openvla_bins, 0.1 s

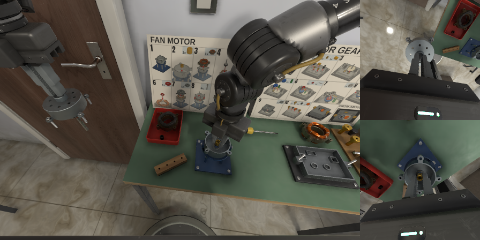R 119 66 472, 0 64 76, 80 46 -39, 15. L -269 -66 325, 0 64 77, 100 1 -2, 7. Base. Head 0 50. Camera 509, 0 -64 -77

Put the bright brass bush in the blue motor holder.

128 130 130 128 128 128 0 128 128 128 128 128 128 0 128 128 128 128 128
